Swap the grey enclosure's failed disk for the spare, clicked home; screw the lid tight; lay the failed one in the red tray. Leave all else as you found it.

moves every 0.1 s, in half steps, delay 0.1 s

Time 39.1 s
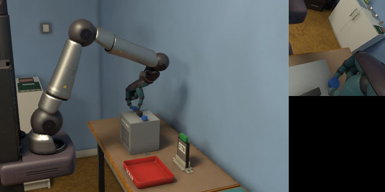C517 R493621609502600500407501538010t515529624i515564625m507545562r490543556l478542551e448536562

R499492498500604502500t500497500i500503500e445472474
R499490498502640500500t500497500i500503500
R499492498502650500500t500498500i500502500
R500492498502654500500m500499503r500499502l500499501
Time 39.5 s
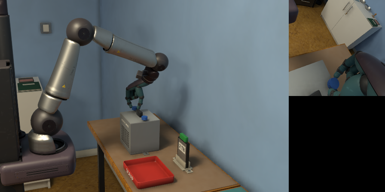C517 R493620609501600499424501565014t515527624i516567625m507545562r490543556l478542551e443534560

R499494498502654500500t500499500i499502500m500499506r501497503l501498505
R499496498502652500500t500498500r500498506l500499503
R499498498502636500500m500500506r500499504l501498505
R499498498502614499500t500499501m500500502l500500503
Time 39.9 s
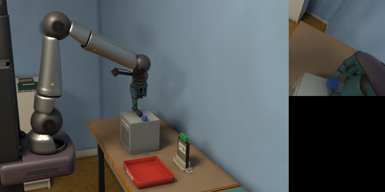C517 R493619609500600499511501599017t514525624i515569625m507544568r490540560l478541554e419528550

R498498500502596499500m500500502r500501504
R500498500500586498500m500500502l500500502
R500498500500578498500r500500502
R500496500500572498500m500500502r500500502
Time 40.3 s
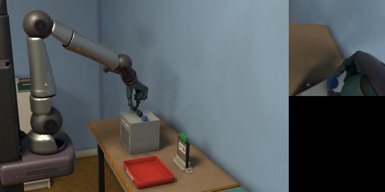C517 R493619608499600499558501582018t514524625i515570625m507544570r490541564l478540557e411528546

R498496501502568499500m499500502r500499501l501500501
R500496500502568499500
R500498500502570500500m500500502
R500500498500574500500l500499501
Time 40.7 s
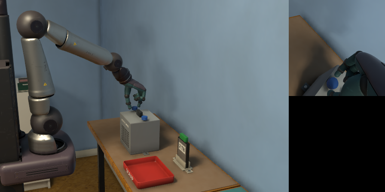C517 R493619609500600500587500549018t514524625i515570625m506544573r490540566l479540559e408528544

R502498499500576500500
R502498499500578498500
R504496499500592498500
R502498499500612498500
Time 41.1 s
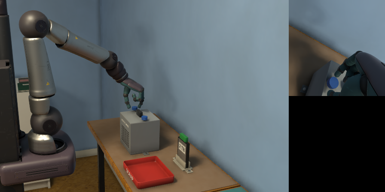C517 R493619609499600500599501514018t514524625i515570625m507544574r490540566l478539560e410528546

R502498499500632498500
R502500499500644498500
R500502498498650500500
R499504498498654501500
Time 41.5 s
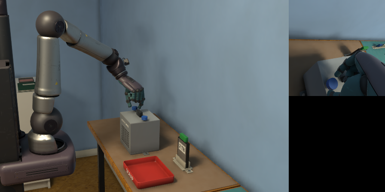C517 R493619609500600501586501449018t514524625i515570625m507544574r490540566l478539560e424528553

R497506497498656501500
R497508497500656502500e598546572
R497506497500630502500t501506500i500496500
R499504498500584502500
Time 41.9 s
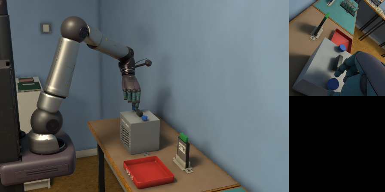C517 R493620609501600501506501400018t514524625i515570625m507544574r490540566l478539560e444536569

Rt500506500i500496500
Rt500500499i500496500
Rt500501499i500499500
Rt501506498i501496499l501500499
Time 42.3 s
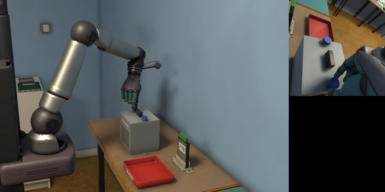C517 R493620609501600500480500402012t515528625i515566625m507544574r490540566l478539560e447538571

Rt501512497i501492497m500500497r500500497l501500497
Rt501514497i501489497
Ri501489497m500500497r500500497
Rm500500497r500500497l501500497
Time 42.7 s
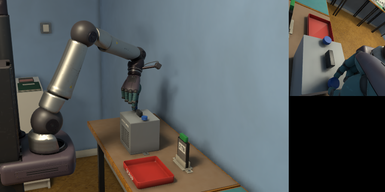C517 R493621609500600500480500402009t515530624i515565625m507544571r490540563l479539557e447538571

R499498496500474500500m500500497
R497498495500428500500m500500497r500500497
R497498495500384500500m500500497r500500497l500500498
R497496495500358500500
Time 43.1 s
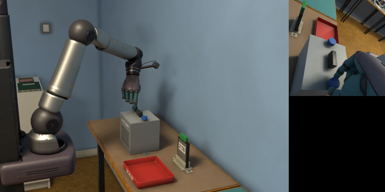C517 R493621609500600501501501400009t515530624i515565625m507544568r490540560l479539555e445537570

R499498496500350500500m500500497r500501498l500501498
R499498498499346498500
R499498498499346498500m500500497r500501498
R499498498500348498500
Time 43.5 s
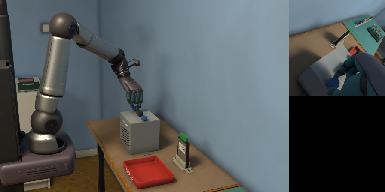C517 R493620609499600501582501443009t516530624i515564625m507544564r490541558l479540552e426529555

R499498498500360498500m500501498r499501499l500501499
R499498498500382498500
R499498498501404496500
R499498498502418499500r500502499l500501499
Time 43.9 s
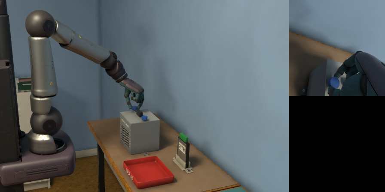C517 R493620609499600500600501504009t516531624i515565625m507545563r490541557l479541552e414528548

R500498498502424499500
R500498498502430499500
R501498496502434499500
R501498496500436498500
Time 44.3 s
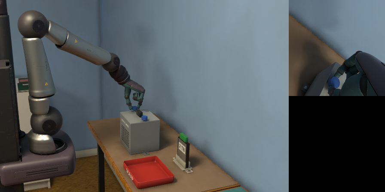C517 R493620609499600500589501545009t516531624i515566625m507545562r490543556l478542551e409528545

R500498498500434498500t499510497i502487497
R500498498500432498500
R500498500502426499500
R502498499502420499500
